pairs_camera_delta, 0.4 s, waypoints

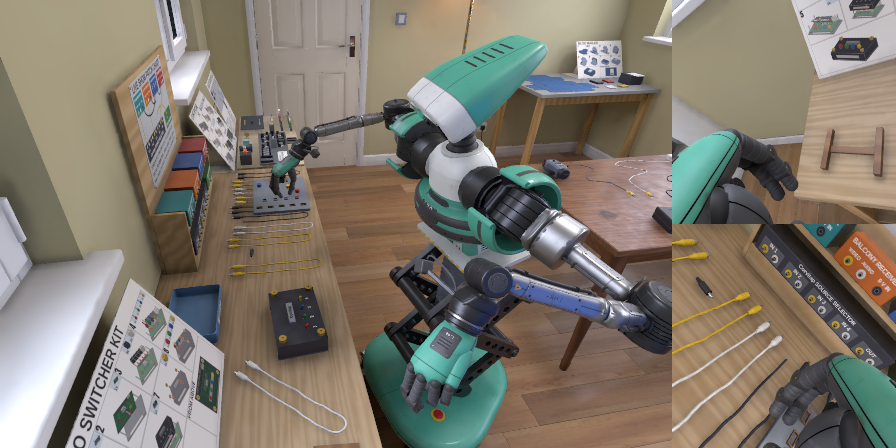R -186 -114 1488, -1 85 53, -90 22 -37, 22, tips 15 28 125, 24 65 126, 6 65 126, -10 40 66, -21 39 59. L 144 279 679, -2 85 53, 71 -36 60, 25, tips 15 -27 125, 24 -67 126, 6 -67 126, -10 -41 66, -21 -39 60. Base. Camera 805, 1 -84 -54

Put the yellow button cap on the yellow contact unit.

R: position x=-8 y=-81 z=+128 rotation rx=+0.5 ry=+10.4 rz=+6.2 grip=-1 thumb thumb_x=+0 thumb_y=+0 thumb_z=-1 index index_x=+0 index_y=+0 index_z=+0 middle middle_x=+0 middle_y=+0 middle_z=-1 ring ring_x=+0 ring_y=+0 ring_z=+0 little little_x=+0 little_y=+0 little_z=+0 | L: position x=+0 y=+0 z=+0 grip=+1 thumb thumb_x=+0 thumb_y=+0 thumb_z=+0 middle middle_x=+0 middle_y=+0 middle_z=+0 ring ring_x=+0 ring_y=+0 ring_z=+0 little little_x=+0 little_y=+0 little_z=+0
